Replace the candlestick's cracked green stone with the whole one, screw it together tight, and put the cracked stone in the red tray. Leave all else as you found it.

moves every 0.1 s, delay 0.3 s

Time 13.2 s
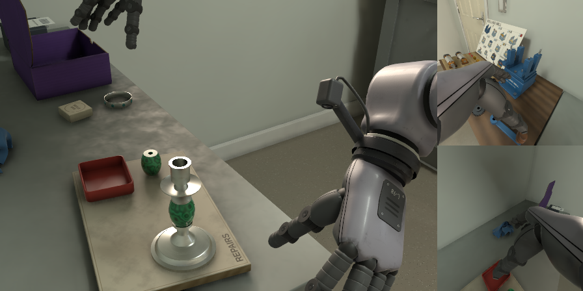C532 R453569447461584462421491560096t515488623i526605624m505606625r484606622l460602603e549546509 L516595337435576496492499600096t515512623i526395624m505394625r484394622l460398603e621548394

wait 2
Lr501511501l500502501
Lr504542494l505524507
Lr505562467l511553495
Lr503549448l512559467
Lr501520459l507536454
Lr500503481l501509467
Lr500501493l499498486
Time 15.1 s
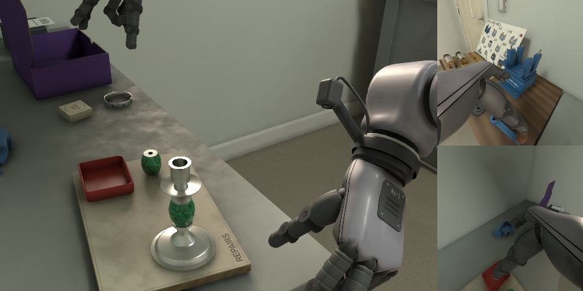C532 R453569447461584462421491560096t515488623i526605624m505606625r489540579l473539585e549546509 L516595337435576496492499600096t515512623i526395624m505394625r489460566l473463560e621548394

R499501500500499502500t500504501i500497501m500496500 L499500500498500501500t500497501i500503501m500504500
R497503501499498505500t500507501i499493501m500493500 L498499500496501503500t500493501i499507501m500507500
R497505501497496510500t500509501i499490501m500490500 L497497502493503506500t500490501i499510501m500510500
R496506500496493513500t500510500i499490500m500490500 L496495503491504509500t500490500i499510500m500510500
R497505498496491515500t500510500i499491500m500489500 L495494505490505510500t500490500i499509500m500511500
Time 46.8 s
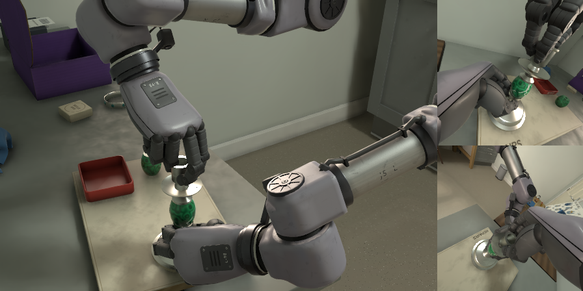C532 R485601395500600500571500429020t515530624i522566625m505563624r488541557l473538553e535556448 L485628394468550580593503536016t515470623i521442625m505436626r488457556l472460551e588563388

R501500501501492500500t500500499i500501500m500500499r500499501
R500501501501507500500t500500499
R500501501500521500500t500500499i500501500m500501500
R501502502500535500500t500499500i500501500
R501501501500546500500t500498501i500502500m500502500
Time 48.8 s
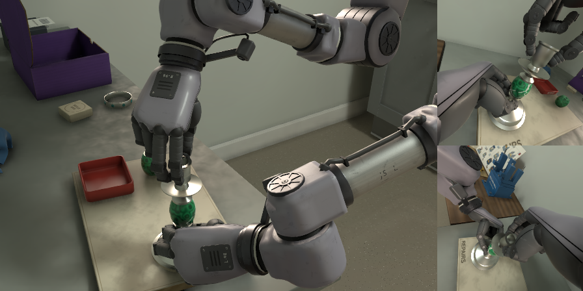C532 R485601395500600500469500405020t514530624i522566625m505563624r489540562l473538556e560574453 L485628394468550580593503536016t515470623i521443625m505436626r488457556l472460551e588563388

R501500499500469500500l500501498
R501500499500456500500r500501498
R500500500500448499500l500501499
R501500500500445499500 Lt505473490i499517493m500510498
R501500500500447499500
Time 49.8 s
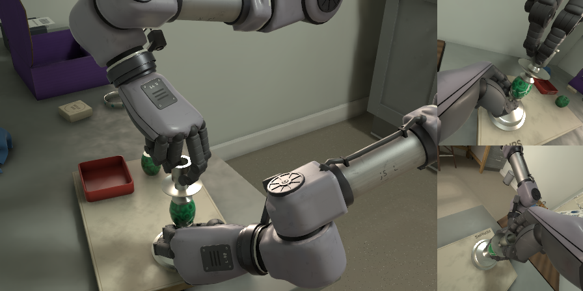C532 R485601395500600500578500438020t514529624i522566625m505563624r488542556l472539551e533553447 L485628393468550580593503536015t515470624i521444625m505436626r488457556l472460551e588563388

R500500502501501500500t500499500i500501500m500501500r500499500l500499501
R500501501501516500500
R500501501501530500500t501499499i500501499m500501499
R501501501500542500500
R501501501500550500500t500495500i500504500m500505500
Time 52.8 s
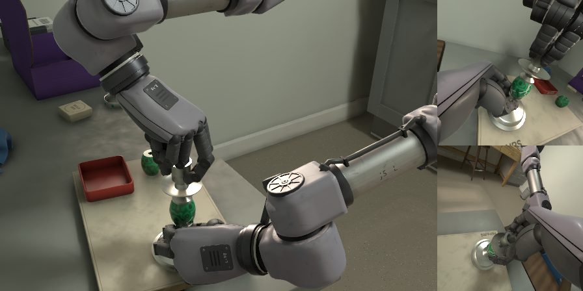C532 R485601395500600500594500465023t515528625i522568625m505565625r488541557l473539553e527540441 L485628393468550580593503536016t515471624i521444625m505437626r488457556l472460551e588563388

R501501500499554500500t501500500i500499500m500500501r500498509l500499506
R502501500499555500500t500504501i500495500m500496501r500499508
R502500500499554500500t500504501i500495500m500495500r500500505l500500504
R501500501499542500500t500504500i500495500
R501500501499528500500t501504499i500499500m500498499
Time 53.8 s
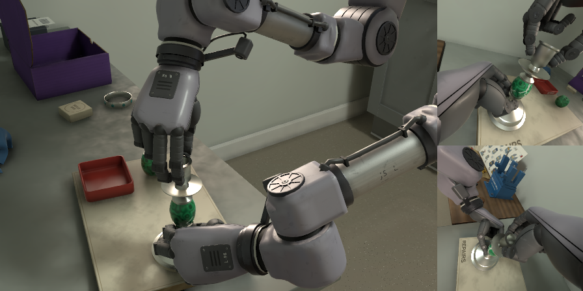C532 R485601395501600500471500404022t514528624i522566625m505563624r489540565l473538558e559573453 L485628393468550580593503536015t515470624i521443625m505437626r488457556l472460551e588563388

Rt503516496i499492498r500500497l500500498
Rt503513497i500495499m500495499r500501497l500500498
R501500500500492500500t503511498i500496499m500497499r500501497l500501498
R501500500500481500500t502509498i500497499m500498499l500501498
R501501500500466500500t501506498i500498499m500499499r500501498l500501498
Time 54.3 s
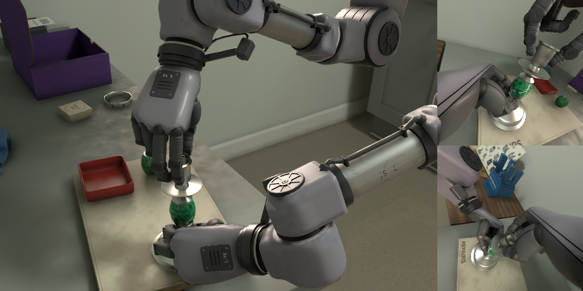C532 R485601395500600500469500405020t514528624i522565625m505562625r489540560l473538555e559574453 L485628393468550580593503536015t515471624i521444625m505437626r488457556l472460551e588563388

R501501500500453500500t501504499i500499499m500500499r500501500l500501499
R500500500500448500500i500498499m500499500r500500502l500501501
R500500500500446499500t501508498i500496499l500500501
R501500501500448499500t501513497i499493499m500495499r500500501
R500500501500449500500t501518495i499491498m500493497r500501499l500500499
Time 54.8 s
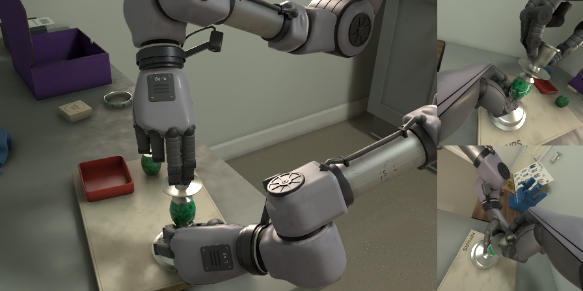C532 R485601395499600500526500403022t515528624i522567625m505563624r488542557l473539552e548569454 L485628393468550580593503536016t515471624i521443625m505437626r488457556l472460551e588563388

R501500500500457500500m500492497r500501498l500501498
R501500501500469500500t500514496m500493497
R501500501500480500500t500506499i500496499m500497499l500500501
R501500501501489500500t501500500i500501500m500501500r500499501
R500501501501504500500t501500500
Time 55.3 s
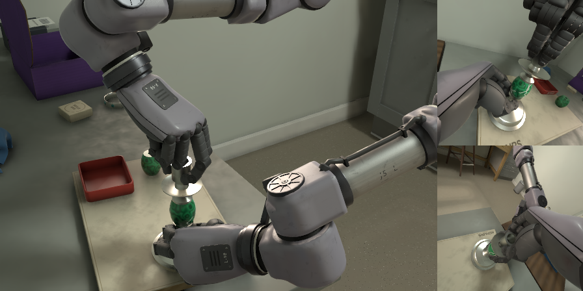C532 R485601395500600500591500458020t515529624i522567625m505563625r488542557l472540552e530546443 L485628394468550580593503536015t515471624i521444625m505437626r488457556l472460551e588563388

R500501501500519500500t500499500i500501500m500501500r500500501
R501501501500532500500i500501500
R501501501500543500500t500498500i500501500m500501500
R501501501500551500500t500495500i500505500m500505500r500500501l500499501
R501501501500554500500t500494500m500508500r500499504l500499503
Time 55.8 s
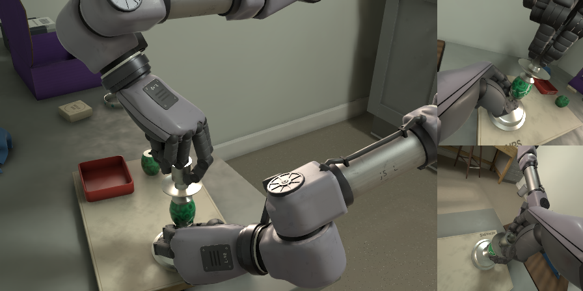C532 R485601395500600500591500459024t515528624i522569625m505565625r488542558l472539553e529543442 L485628394468550580593503536015t515471624i521444625m505437626r488457556l472460551e588563388

R501501500499555500500t500504500i500495500m500498500r500498508l500498506
R502501500499556500500t500506500i499495500
R501500501499548500500i499494500
R501500500499534500500i500498500m500500499 Lt503473490
R501500500500519500500t501508498i500496499m500498499r500500498l500500499
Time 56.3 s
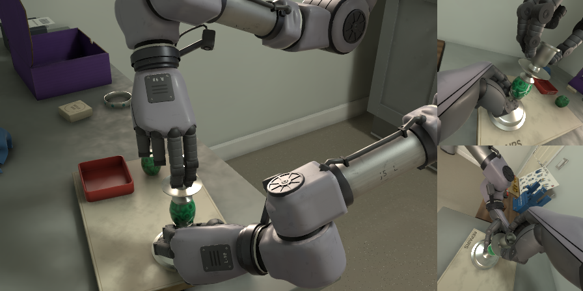C532 R485601395500600501515501401028t515526624i522569626m505568625r489540564l473538558e545568454 L485628394468550580593503536016t515471624i521443625m505437626r488457556l472460551e588563388

R501500499500510500500t502515496i499493498m500495498r500500497l500500497
R500500499500500501500t503517495i499492498m500494498r500500497
R501500499500487501500t503517495i499491497m500494498r500500497l500500497
R500500499500473500500t503516496i499492498m500495499r500500497
R500500499500459499500t502515496m500496499r500500497l500500498
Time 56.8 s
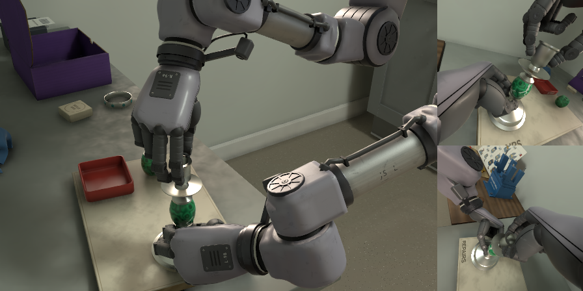C532 R485601395501600500470500404022t514528624i522566625m505564624r489540564l473537558e559573453 L485628394468550580593503536016t515471624i521443625m505437626r488457556l472460551e588563388

R501500500500449499500t502514496i499493498m500497499r500500497l500501498
R501500500499445500500t501512497i500494499m500499500r500501497l500501498
R501500500499447499500t501510498i500495499r500501497l500501498
R501500500500449499500t501509498m500499500l500501498
R501500500500454500500t501507499i500496499m500499500r500501499
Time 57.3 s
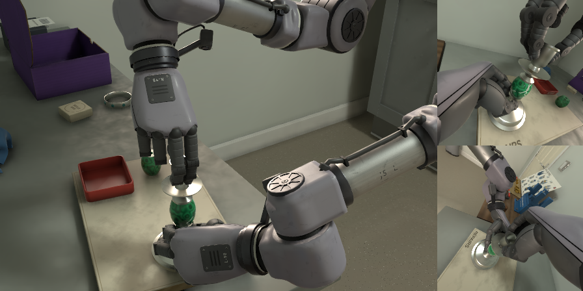C532 R485601395500600501537501407021t515529624i522566625m505562624r489540559l473538554e545567453 L485628393468550580593503536016t514471624i521443625m505437626r488457556l472460551e588563388

R501500501500463500500t500505499m500500499l500501499
R501500501501474500500t500504499i500497499
R501501501501486500500t500501500i500499500m500499500
R500501501500497500500t501500500i500501500m500500501r500499500l500499501
R500501501500513500500t500499500
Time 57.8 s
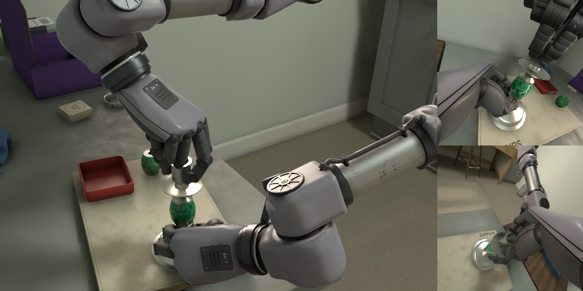C532 R485601395500600500593500463022t514529625i522567626m505564625r488542557l472539551e529544442 L485628394468550580593503536016t514471624i521443625m505437626r488457556l472460551e588563388

R501501501500527500500m500501500
R501501501500539500500t500499500i500501500
R501501501500548500500t500496500i500503500m500504499
R501501501500552500500t500494500i501506500m500507500r500499504l500499503
R501501501500555500500t500503500i500496500m500498501r500499510l500499507
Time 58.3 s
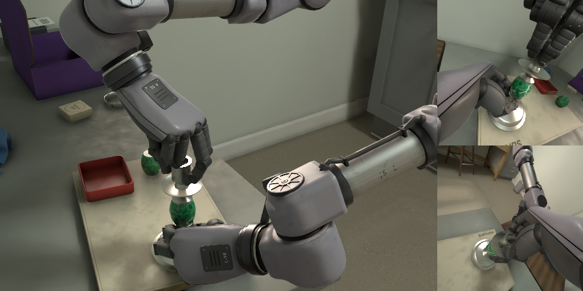C532 R485601395500600500584500446025t515527625i522569626m505565625r488541557l473539552e530546443 L485628393468550580593503536016t514471624i521443625m505437626r488457556l472460551e588563388

R501501500499556500500t501505499i500496499m500499500
R501501500499554500500t501512498i499493499m500495499r500500503l500500503
R502500500499540500500t500501500i500498500m500498500r500500501l500500501
R501500500499524500500t501503500i500499500m500499500
R501500500500513500500t503511497i500496498m500496498r500500499l500500499
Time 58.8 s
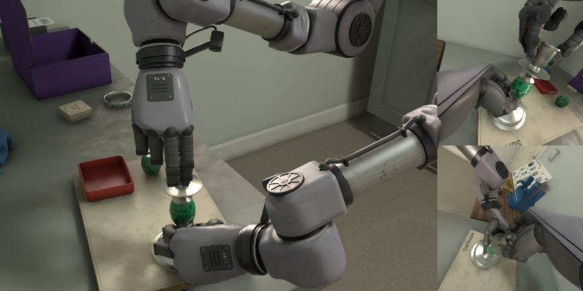C532 R485601395500600500503500400025t515527624i522568625m505567625r489540566l473538559e548569454 L485628394468550580593503536015t514471624i521444625m505437626r488457556l472460551e588563388

R501500500500507500500t503519494i499492498m500493497r500500497l500500497
R501500499i499492498
Rt503518494i499490497m500494498r500500497l500500498
Rt503517495i499490497r500500497l500500498 Lt505473490i499516492m500510497
Rl500500498
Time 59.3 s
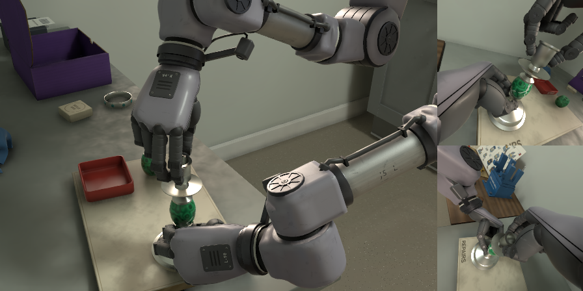C532 R485601395500600500469500405020t513530624i522566625m505562624r489540564l473538557e559574453 L485628394468550580593503536016t514471624i521443625m505437626r488457556l472460551e588563388

R501500499500499500500t503516496i499492498m500496499r500500497l500500498
R501500499500490500500t503514496m500497499l500501498
R501500499500478500500t503513496i499493498r500501497l500501498
R501500499500463500500t503512497i500494499m500498499l500501498
R501500499500452500500t502511498
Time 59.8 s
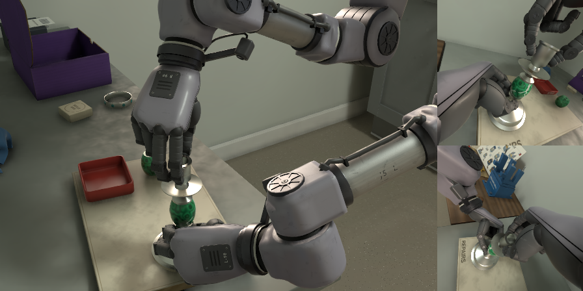C532 R485601395500600500471500404020t513529624i522566625m505562624r489540559l473538554e559574453 L485628393468550580593503536015t515471624i521444625m505437626r488457556l472460551e588563388

R501500500500447499500t502510498i500495499m500499500r500501499l500501499
R501501500500447499500
R501501500500449499500t501508498i500496499m500499500r500502499l500501499
R501500501500451499500t501506498i500497499m500499500
R501500501500459499500t501505499m500500499r500501500l500500501
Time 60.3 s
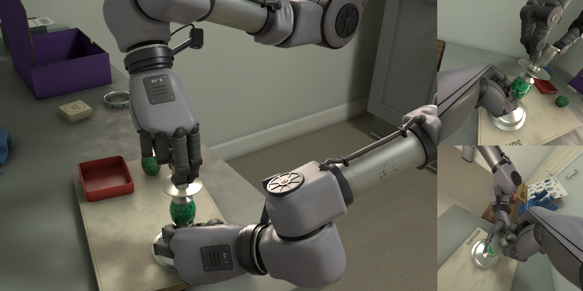C532 R485601395500600501548501412020t514529624i522567625m505562624r488541557l472539551e542565453 L485628394468550580593503536016t515471624i521443625m505437626r488457556l472460551e588563388

R501501501500471500500t501504499m500500499r500500501l500500501
R501501502500482500500t500502500i500498500m500499500
R501500502500492500500t500499500i500499500m500499500r500500499l500500499
R501501501501507500500i500501500m500500501r500500499
R501501501501521500500t500499500m500501500
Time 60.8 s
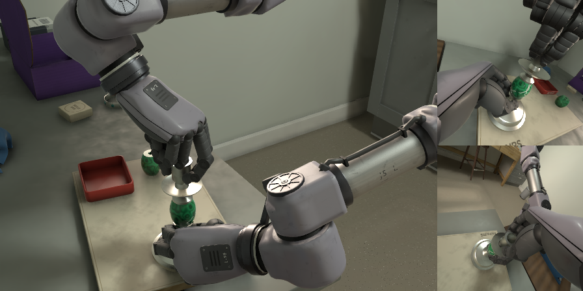C532 R485601394500600500594500467021t514529624i522568625m505564624r488543556l472540552e527540441 L485628394468550580593503536016t515471624i521443625m505437626r488457556l472460551e588563388

R501502502500535500500t500499500i500501500
R501502501500545500500t500498500i500502500m500502500
R501502501500552500500t501494500i501506500m500506500r500499502l500499502
R501501501500555500500t501497500i500502500m500505500r500498508l501498507
R502501501499555500500t501504500i500495500m500497500r500498510l501498508
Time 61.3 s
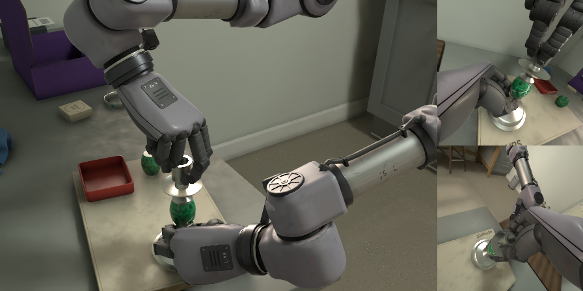C532 R485601395500600500579500438025t514527624i522569625m505565625r488543556l472540551e531550445 L485628394468550580593503536016t515471624i521443625m505437626r488457556l472460551e588563388

R502500500499555500500i500495500m500496500l500499506
R501500500499546500500i499495500m500496500
R501500500499531500500i500499500m500500499
R501500500500517501500t501510498i500496499m500497499r500500498l500500499
R502500500500509501500t502517495i500493498m500494498r500500497l500500497
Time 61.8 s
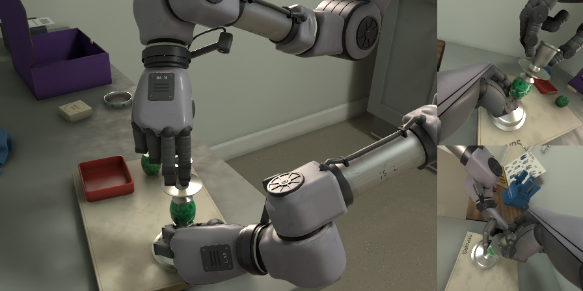C532 R485601395500600501501501400026t515527625i522568625m505566625r489540565l473537559e551571454 L485628394468550580593503536016t515471624i521443625m505437626r488457556l472460551e588563388

R501500500500498500500t503518494i499493498m500494498r500500497
R501500499500485500500t503518495i499491498m500494499r500500497l500500497
R501500499499470500500t503516496m500495499r500500497
R501500499499456499500t502515496i499492498m500496499r500500497l500500498
R501500500500448499500t502513496i500494498m500498499r500501497l500500498
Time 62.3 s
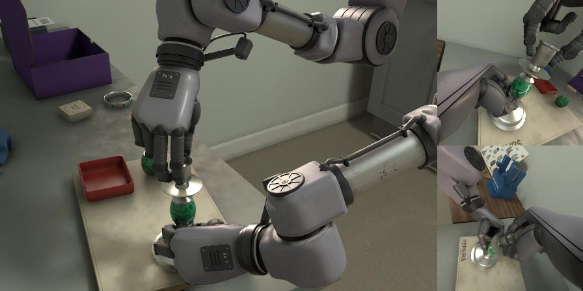C532 R485601395500600500473500404020t514529624i522566625m505562624r489541563l473537557e559573453 L485628394468550580593503536016t515471624i521443625m505437626r488457556l472460551e588563388

R501500500500447499500t502510498i500496499m500499500r500501497l500501498
R501500500500447500500t502507498i500497499m500501500l500501498
R501500500500449500500t502506499r500501498
R501500501500455499500t501505499r500501500l500501499
R501500501500466499500t501507499i500494499m500498500l500501500
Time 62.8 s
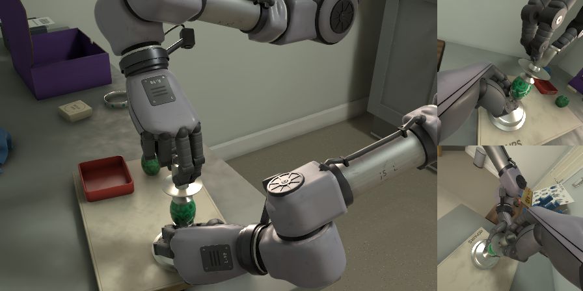C532 R485601395500600500558500418020t514529624i522567625m505563625r488542558l473538553e540563452 L485628394468550580593503536016t515471624i521443625m505437626r488457556l472460551e588563388

R501501501500477500500t500504499i500497499m500499499
R501501502501488500500t500500499i500499500m500499500l500499500
R501501502501500500500t500499500i500501500m500501500
R500501501500516500500m500501500r500499499
R501501501500530500500t500499500i500501500m500501500
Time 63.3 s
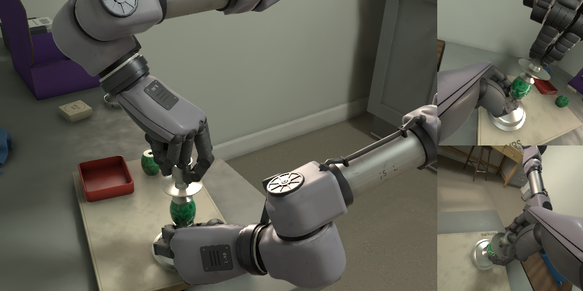C532 R485601394500600499595499470021t514529624i522567625m505563624r488543557l472539552e527539440 L485628394468550580593503536016t515471624i521443625m505437626r488457556l472460551e588563388

R501501501500542500500t500498500i500501500m500501500
R501502501500550500500t501495500i500505500m500504500
R502502502500553500500t501493500i501505500m500507500r500499504l500500503
R502501500500555500500t501503500i500496500m500498501r500498510l500499507
R502501500499556500500t500506500m500496501
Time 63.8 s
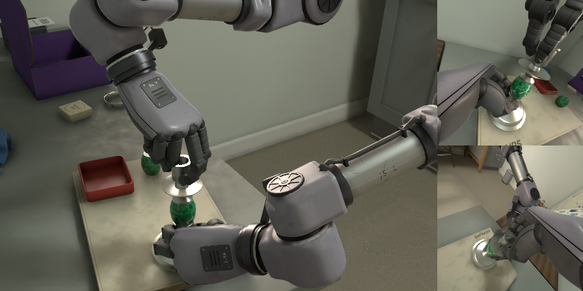C532 R485601395500600500571500429026t514527624i522570626m505565625r488542557l473538552e533553447 L485628394468550580593503536016t515471624i521443625m505437626r488457556l472460551e588563388

R501500501499551500500r500500505l500500504
R501500501499537500500t500502499m500499499
R501500500499523500500t501507498i500497499m500497498r500500499l500501500
R501500500500513501500t502514496i500494498m500494497r500500497l500500497
R501500499500506501500t503520494i499491497m500492497
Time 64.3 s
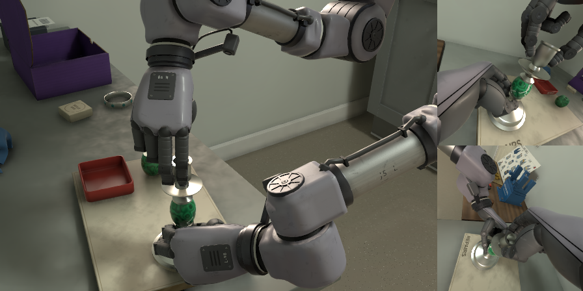C532 R485601395501600500485500401025t514527625i522567626m505565626r489540566l473537559e553572454 L485628394468550580593503536016t515471624i521443625m505437626r488457556l472460551e588563388

Ri499491497r500500497
Rt503520494i499490497m500494498r500500497l500500498
Rr500500497l500500498
Rt504519495i499491498m500496499r500500497l500500498
R501499499499498500500t504516495i499493498m500497499r500501497l500501498
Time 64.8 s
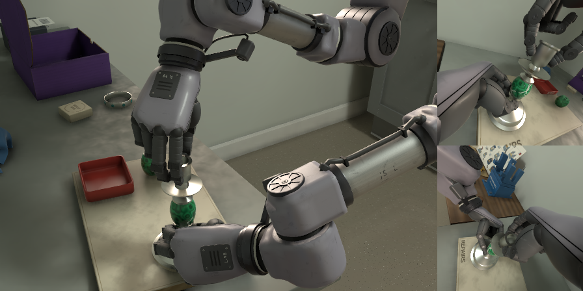C532 R485601395500600500469500405019t514529624i522565625m505561623r489540563l473538556e559573452 L485628394468550580593503536016t515471624i521443625m505437626r488457556l472460551e588563388

R501499499499488499500t503515496i499494498r500501497l500501498
R501500499500476499500t503512497i500495499m500498500l500501498
R501500499500461500500t502510498m500499500r500501498l500501498
R502500499500452500500t502509498i500495499
R501500500500448499500t502508498i500496499m500500499r500501499l500501499
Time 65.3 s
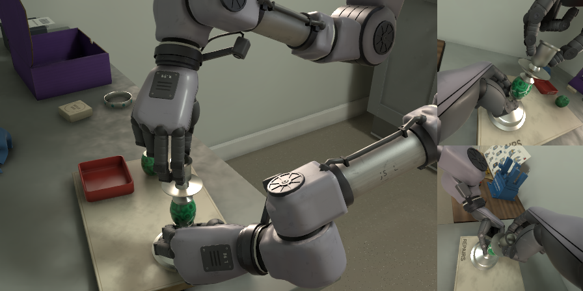C532 R485601395500600500481500402020t514529624i522566625m505561624r488541558l473538553e558573453 L485628394468550580593503536016t515471624i521443625m505437626r488457556l472460551e588563388

R501500500500446499500t501507498i500497499m500501500r500501500
R501500501499448499500t501506498
R501500501500452499500t501508498i500494499m500498500
R501500501500461500500t501511497i499492498m500496498
R501500501500474500500t501509498i499494499m500496499
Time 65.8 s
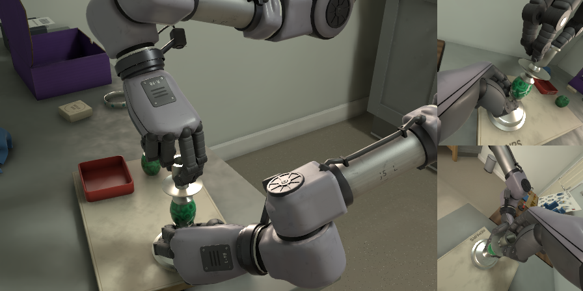C532 R485601395499600501559501419021t515529624i522567625m505562624r488542556l472540551e537560450 L485628394468550580593503536016t515471624i521443625m505437626r488457556l472460551e588563388

R501500502501486500500t500502500i500498500m500499500
R500500502501496500500t500499500i500501500m500501500
R500501501500512500500m500501500
R500501501500527500500t501499500i500501500m500502500
R501502502501540500500t501498500i500501500
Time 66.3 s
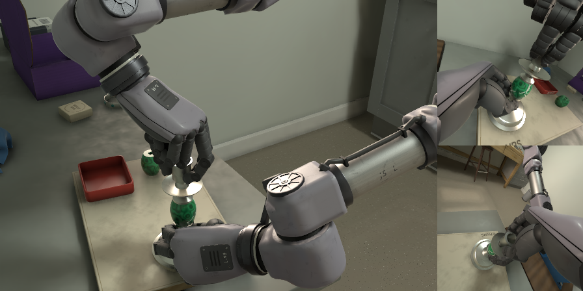C532 R485601395500600500595500468021t514529624i522567626m505563625r488543556l472540551e527538440 L485628394468550580593503536016t515471624i521443625m505437626r488457556l472460551e588563388

R501502501500549500500t501496500i500504500m500503500
R501502501500553500500t500494500i501506499m500507500r500499503l500499503
R502501501500554500500t500501500i500496499m500499500r500497510l501498509
R502501500499554500500t500504500i500495500
R502501501499552500500i500496500
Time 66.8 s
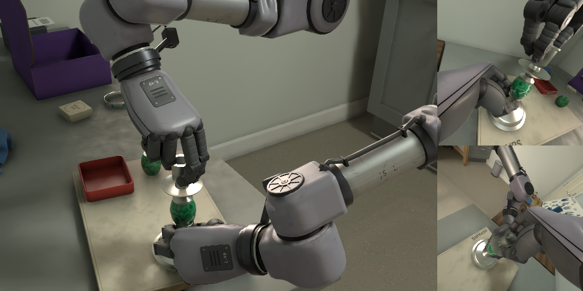C532 R485601395500600501558501419029t515525624i523571626m505567625r488543556l472540551e536558449 L485628394468550580593503536016t515471624i521443625m505437626r488457556l472460551e588563388

R501500501499539500500t500499500i500496500m500498500l500500501
R501500500499524501500t501503500i500499500
R501500500500514501500t501510498i500497499m500497499r500501498l500500498
R501500500500505500500t502518495i500494498m500493497r500500497
R501500500500492500500t503520494i499492498m500492497r500500497l500500497
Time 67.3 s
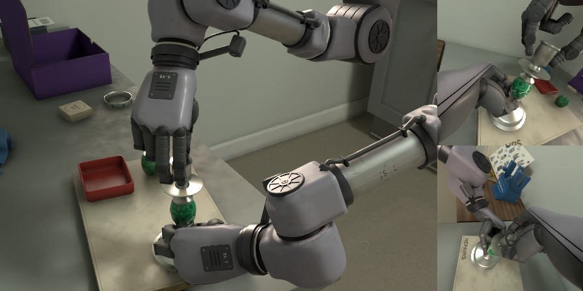C532 R485601395501600500478500403025t514525624i522566625m505565625r489540566l473538560e556573453 L485628394468550580593503536016t515471624i521443625m505437626r488457556l472460551e588563388

R500500499500479500500r500500497
R500500499500465500500t503520494i499490498m500493498r500500497l500500498
R501500499499453500500r500500497l500500498
R501500500499447499500t502519495i499491498m500494498r500500497l500500498
R501500500500446499500t502516495i499493498m500496498r500501497l500500498
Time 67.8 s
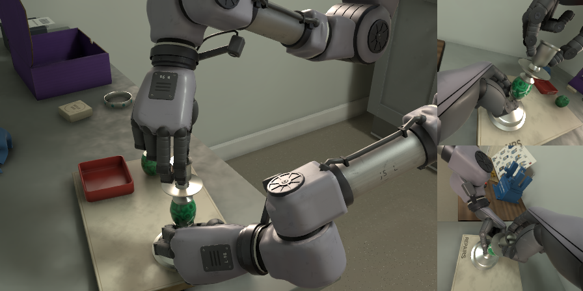C532 R485601395500600501491501400020t515528624i522565625m505561624r489540562l473538556e555572453 L485628394468550580593503536016t515471624i521443625m505437626r488457556l472460551e588563388

R501500501500446499500t501513496i500494498m500497498l500501498
R501500501500449500500t501508498i500496499m500499499r500501498l500501498
R501500501500460500500t501506499i500496499r500501498l500501498
R501500501500471500500r500501499
R500500501500484500500t500503500i500498500m500499500r500500501l500500501 Lt503472490i499516493
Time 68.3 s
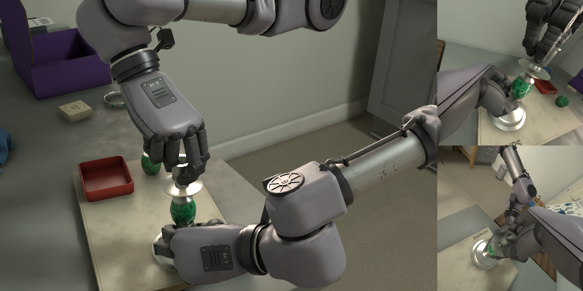C532 R485601395500600500577500436020t514530624i522567625m505563624r488541558l473538553e535556448 L485628394468550580593503536016t515471624i521443625m505437626r488457556l472460551e588563388

R500500501501494500500t500500499i500500499m500499500
R500501501501509500500i500501500m500501500r500499501
R500501501500524500500t500499500
R501501502500538500500t500499500i500501500m500501499
R501501501500546500500t500497500i500502500m500502499
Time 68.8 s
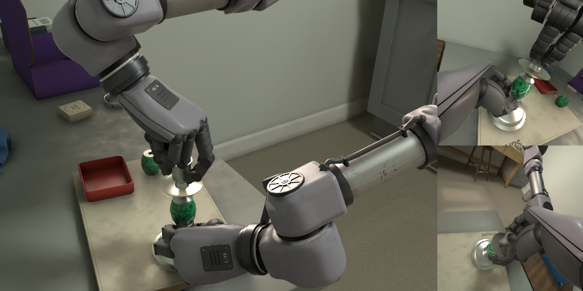C532 R485601395500600500595500469022t515529624i522568625m505564625r488542557l473539553e527538440 L485628394468550580593503536016t515471624i521443625m505437626r488457556l472460551e588563388

R501502501500552500500t500494500i501506500m500507500r500500502l500499502
R501501500499554500500t501499501i500499500m500501501r500499509l500499506
R502501500499555500500t501504501i500495500m500497501l500499506
R502500500499554500500m500496501
R501500500499542500500i500495500m500497500
